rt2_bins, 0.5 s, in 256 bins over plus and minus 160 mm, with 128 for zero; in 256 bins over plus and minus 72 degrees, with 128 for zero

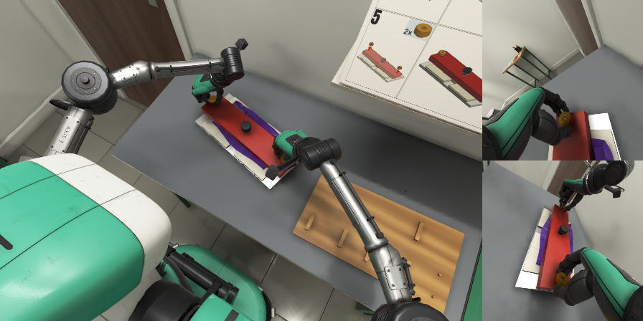R 532 -108 69, -1 0 -100, 56 83 -1, 21, tips 15 29 124, 24 64 125, 6 66 125, -10 43 56, -22 42 51. L 614 198 69, -1 0 -100, 15 -99 0, 21, tips 15 -28 124, 24 -64 125, 6 -62 125, -10 -43 56, -22 -42 51. Base. Camera 205 -245 783, 33 31 -89, 52 -85 -10

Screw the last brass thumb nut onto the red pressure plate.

0 129 130 128 127 128 40 238 128 128 128 127 127 128 129 127 128 128 128 128 128 128 128 128 129 128 127 127 30 241 128 128 128 128 129 128 128 129 128 128 128 128 128 128 128 128 128 128
